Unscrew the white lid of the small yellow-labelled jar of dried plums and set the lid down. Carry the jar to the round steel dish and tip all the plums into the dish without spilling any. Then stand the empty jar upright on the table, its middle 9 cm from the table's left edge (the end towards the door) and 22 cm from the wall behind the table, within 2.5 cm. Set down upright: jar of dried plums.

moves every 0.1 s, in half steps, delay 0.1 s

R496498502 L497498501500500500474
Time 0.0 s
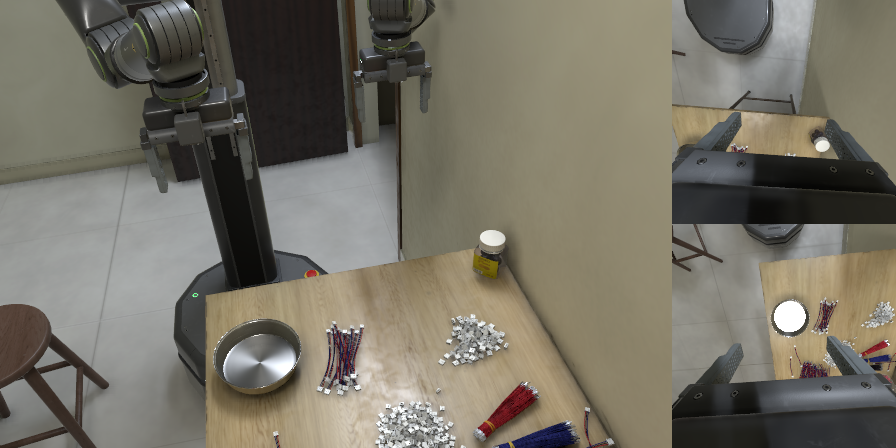C538 R441620428500600500599500516110e402592485 L513642507500600500599500517110e527613574

L500502496496504495500
L507510488488508488500
L511520478482512483500
L515524471478514478500
L517526468479516473500
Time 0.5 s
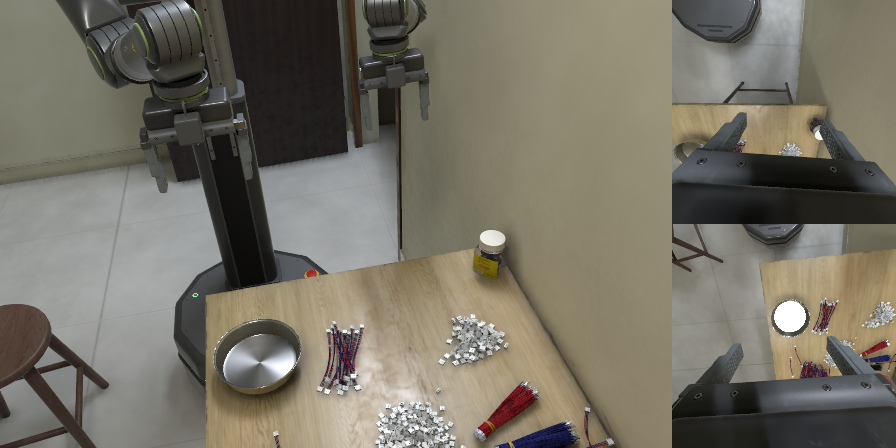C538 R441620428500600500599500516110e402592485 L516646502511599488599490509084e520618577

L519526467482516471500
L519526467486516468500
L519528467490516466500
L518526469495514465500
L518524474503514464500
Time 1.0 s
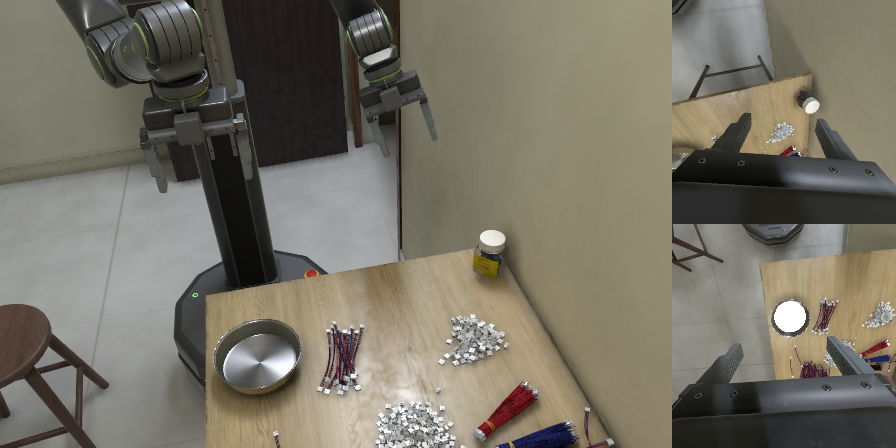C538 R441620428500600500599500516110e402592485 L522654493535590474593462496084e500628577

L517522475507516465500
L516520477511516467500
L516518481514516469500
L515516483517516471500
L514514485519516472500
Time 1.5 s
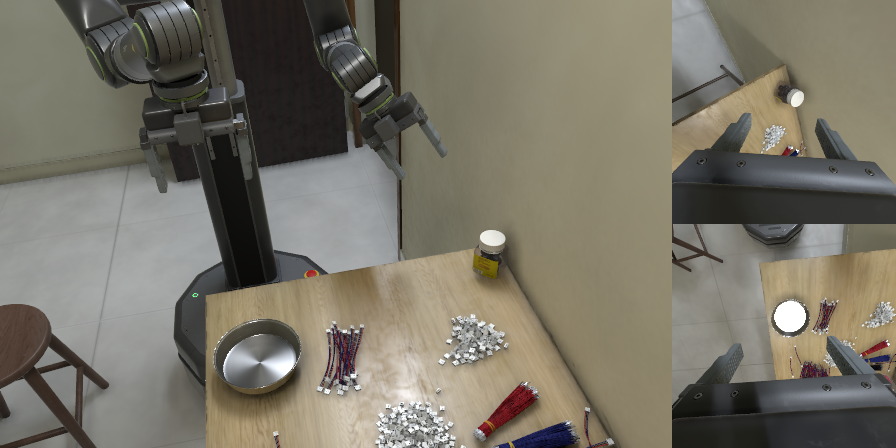C538 R441620428500600500599500516110e402592485 L527660487557578476575438477084e486632571

L511514486519516472500
L510512487520516475500
L512510488522516476500
L511510490522516476500
L511510490523516477500
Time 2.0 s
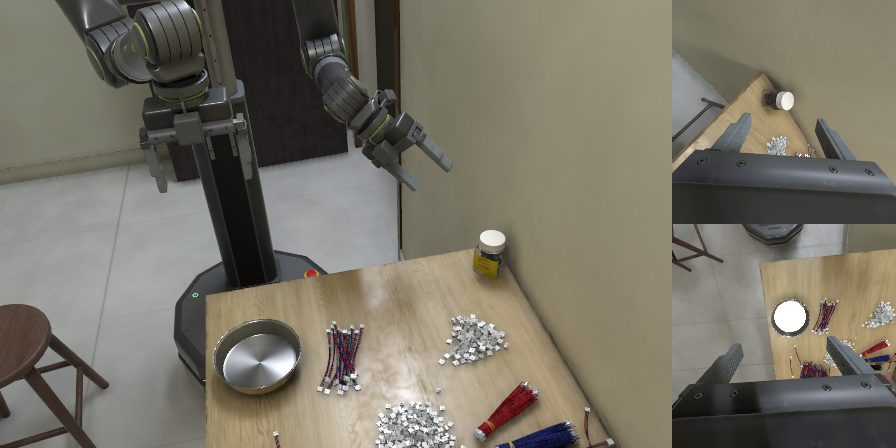C538 R441620428500600500599500516110e402592485 L531664483572567480553429454084e479633566

L510508492523516477500
L510508492523516477500
L510508492525516478500
L510508492526516480500
L510508492526516480500
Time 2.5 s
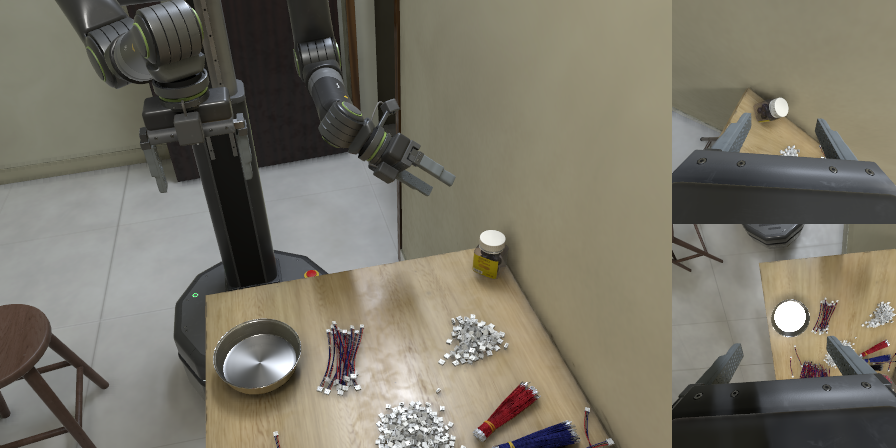C538 R441620428500600500599500516110e402592485 L534667480582554483529434431084e476633562

L509506493527516479500
L509506493526516480500
L509506493526516480500
L509506493526516480500
L509506493526516480500
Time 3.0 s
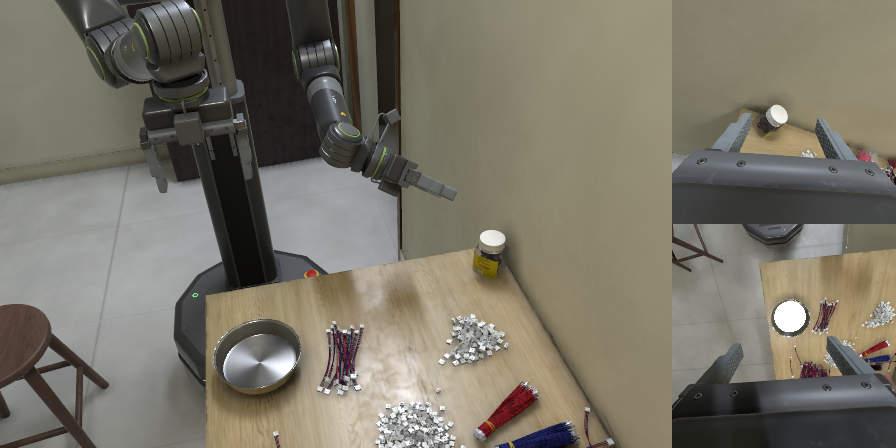C538 R441620428500600500599500516110e402592485 L537669477589542482505451413084e476633559

L509504493526516480500
L510504494526516480500
L510504494527516481500
L509504496527516481500
L508506495526516480500
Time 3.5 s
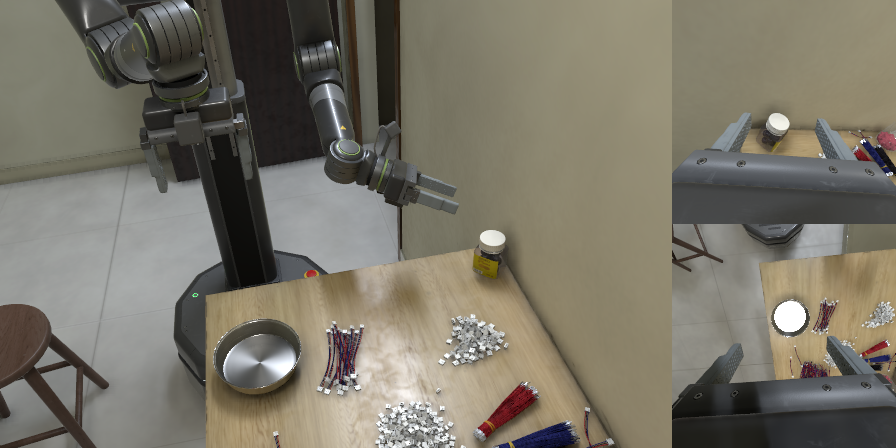C538 R441620428500600500599500516110e402592485 L540671475592530477484476404084e477633557

L509506496526516480500
L509504496525514482500
L507502497523512486500
L503500499515508490500
hold
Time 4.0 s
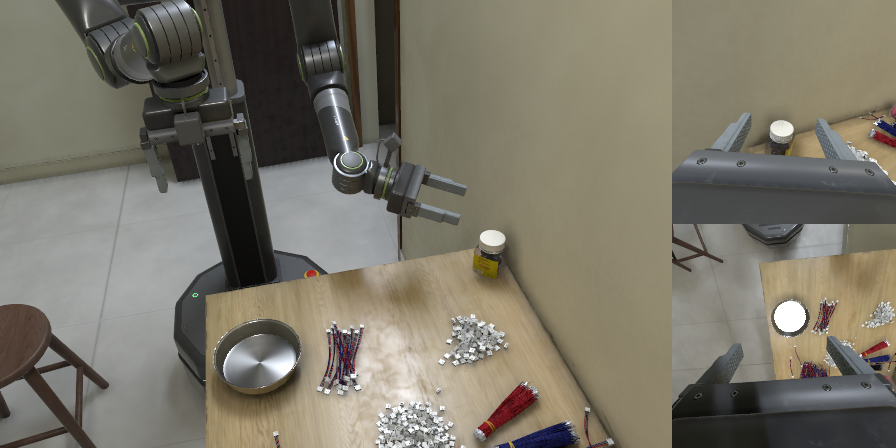C538 R441620428500600500599500516110e402592485 L543673474593521471470500405084e478633557

hold
L497498501
hold
R498500503
R498508503e499506495 L497508501e501510494
R498524503e499522495 L497522501e501526494
R496538502e499534495 L499536502e503538495
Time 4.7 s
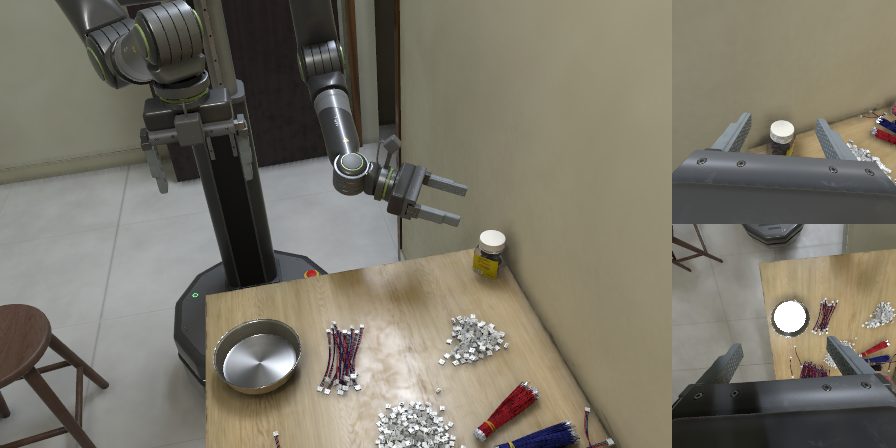C538 R441622428500600500599500516110e402595485 L543675474593521471470500405084e478636556

R497548501e498540496 L499548502e502540492
R497550501e497540498 L499548502e502540492
R496542502e499538497 L497542501e501540494
R498538503e499538497 L496538502e501540494
R498536503e500536496 L496536502e500540496
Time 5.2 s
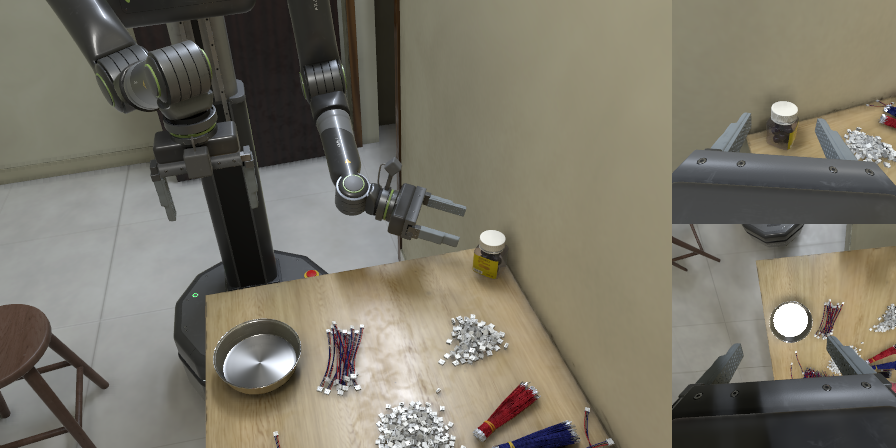C538 R441635428500600500599500516110e402607486 L543688474593521471470500405084e479647556

R496534502e499536495 L499534502e502540497
R496526502e500532493 L499526502e502540501
R497512501 L499510502e502524501
hold
hold
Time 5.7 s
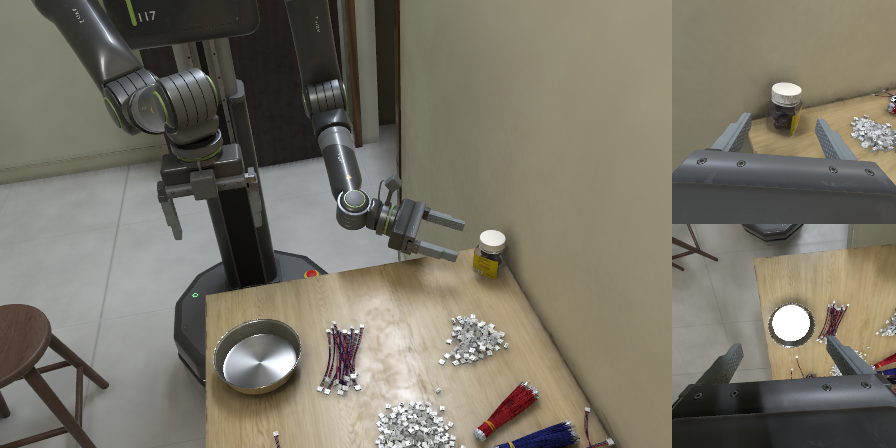C538 R441642428500600500599500516110e402614485 L543694474593521471470500405084e479655557

hold
L497500501
L500500500
L511504497
L524508491501500498492
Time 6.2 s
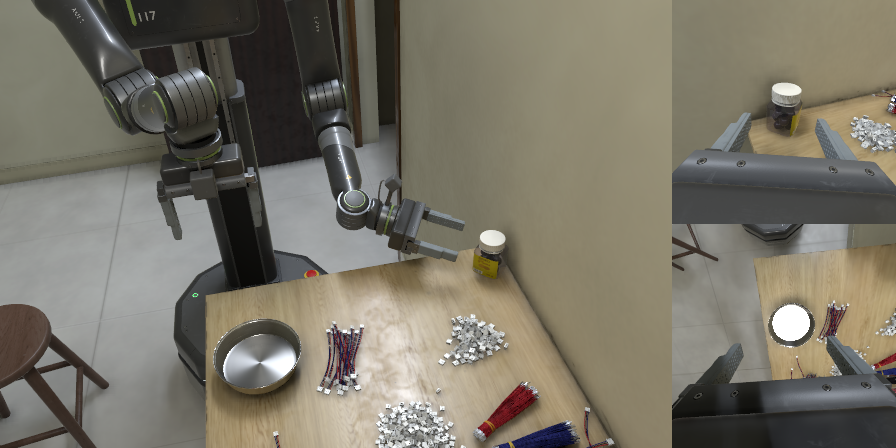C538 R441642428500600500599500516110e402614485 L543695474593521471470500405084e479655556

L536512487501498498500
L543514486
L542510488
L536508491
L529504494
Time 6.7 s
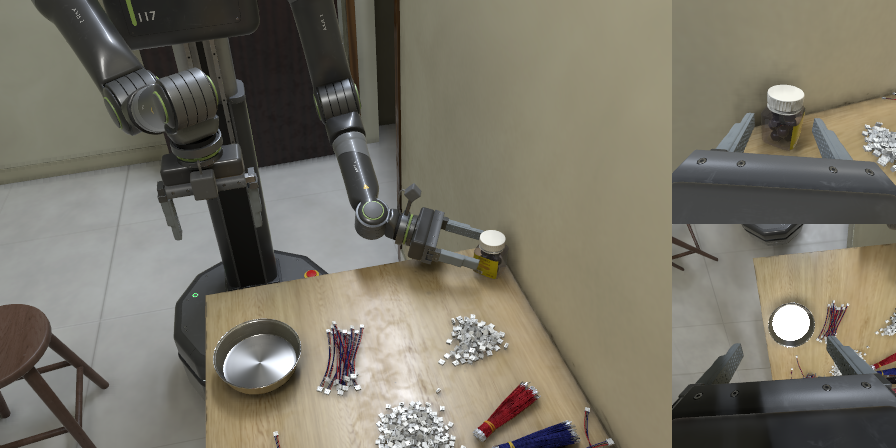C538 R441642428500600500599500516110e402614485 L554699470594520472471501404076e488652548

L522502494
L516502496
L510500499
L504500500
L499498502
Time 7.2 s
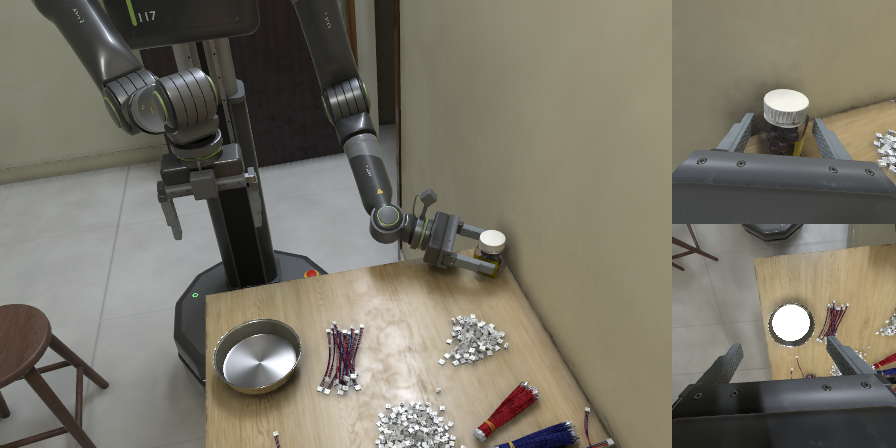C538 R441642428500600500599500516110e402614485 L560700468594521472471500404076e491651544

hold
L496496502500500500460
L499498502500500500460
L499498502500500500460
hold
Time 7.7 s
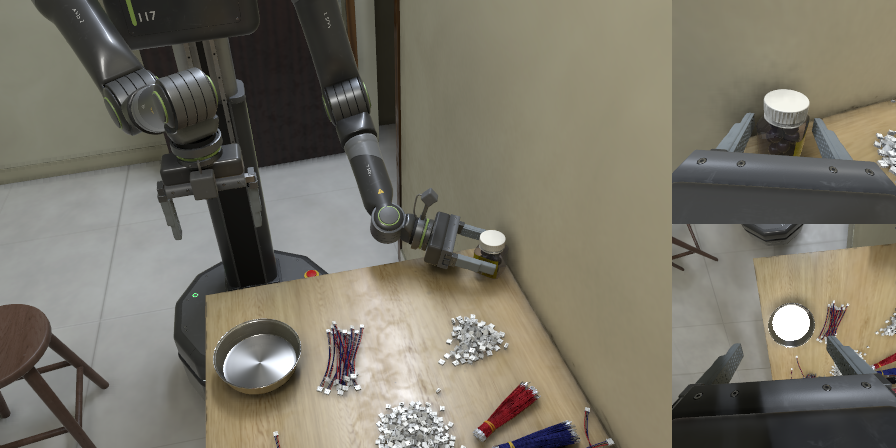C538 R441642428500600500599500516110e402614485 L560700468594521472471501404068e491651545

L497496501498500499460
L497496501498500499490
L497496501500500500490
L498496503500500500490
hold
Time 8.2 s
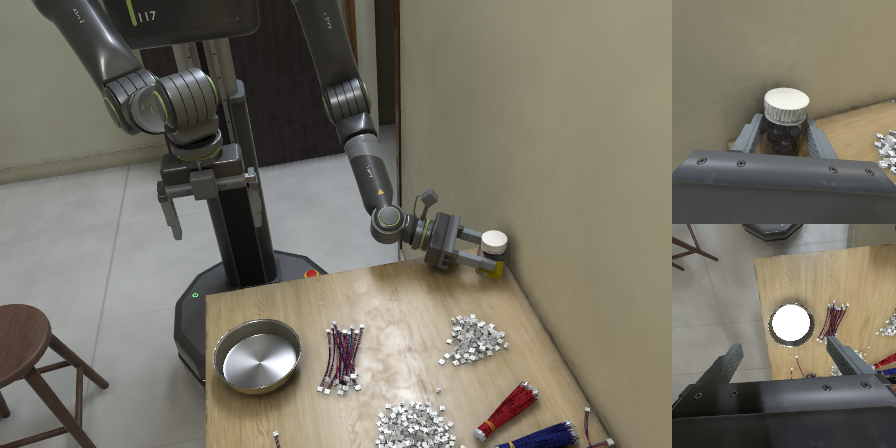C538 R441642428500600500599500516110e402614485 L560700468594521472471500404053e491651545

hold
hold
L497498501
hold
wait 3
L496496502
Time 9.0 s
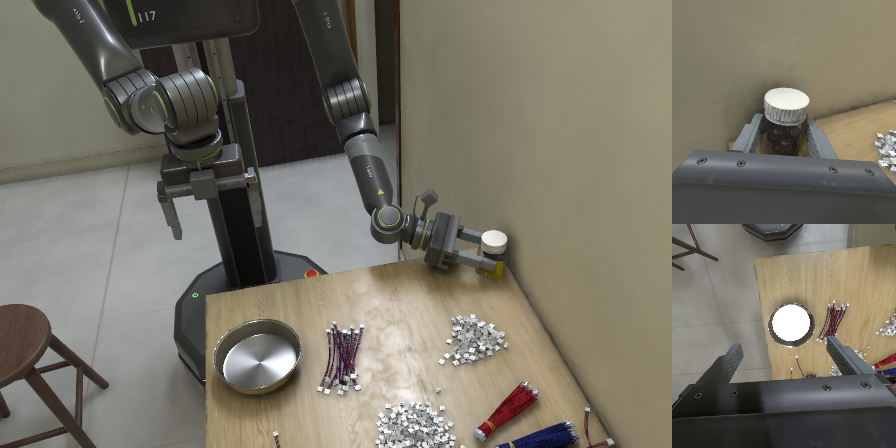C538 R441642428500600500599500516110e402614485 L560700468594520472471500404053e491651544

L496494502
L496494502
hold
hold
R495520497500514500460 L488466497499504495500
R492542490500526500500 L475438492498510492500
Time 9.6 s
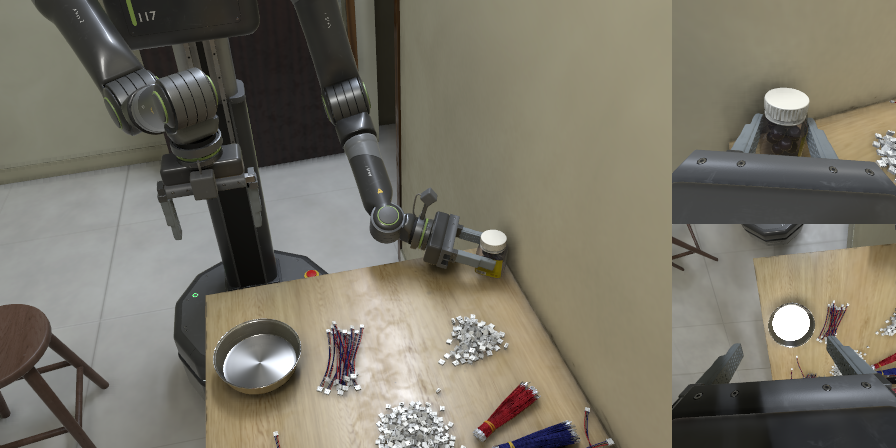C538 R441642428500600500599500515110e402614485 L559699468594520471471500404053e490652547

R489548487500530500500 L456436483497518493500
R489546487498532499500 L441448474498528496500
R490548485498532499500 L431466468501534498500
R492548486498532499500 L424482464502536501500
R492548486498532499500 L419492461501536503500
